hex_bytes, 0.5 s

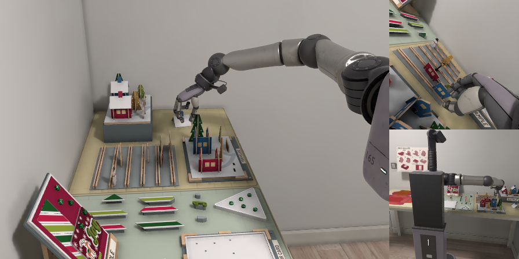R -20 496 1127, -3 100 -1, -99 -3 -12, 15, tips 12 26 105, 20 53 106, 5 53 105, -9 34 55. Base. Camera 614, 1 43 90, 100 -1 0

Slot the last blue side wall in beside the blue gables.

7D69B197084F7E8811D19800800800800800800800800800800800800800800800
